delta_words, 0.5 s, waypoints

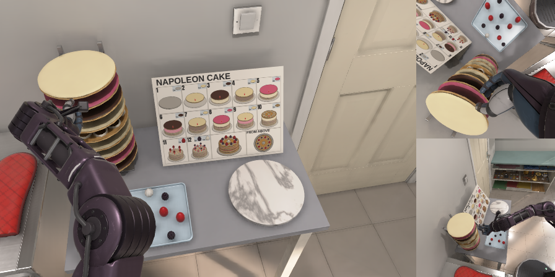R -320 541 557, -15 14 98, 2 99 -14, 20, tips 13 23 105, 20 56 105, 5 55 105, -8 34 56, -18 33 50. Base. Camera 1721, -1 76 65, 100 1 0

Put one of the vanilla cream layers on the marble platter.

R left 12 down 1 away 49 tipaway 0 close 1t500500500i500500500m500499500r500500500l500500500 B500500500
